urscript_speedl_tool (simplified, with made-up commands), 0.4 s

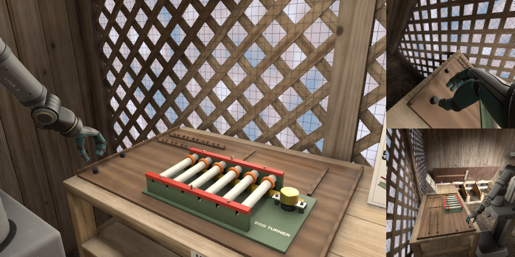R -325 369 826, 4 100 5, 57 -7 82, 30, tips 13 18 105, 18 61 105, 3 61 105. Base. Camera 1300, -1 34 94, 100 4 0

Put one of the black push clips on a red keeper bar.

speedl(in_tool([-0.001, -0.002, 0.041, 0.08, 0.00, -0.31]), a=5)
rq_move(159)
set_thumb([0.000, 0.000, 0.000])
set_index([0.000, 0.000, 0.000])
set_middle([0.000, 0.000, 0.000])
set_base([0.000, 0.000, 0.000])
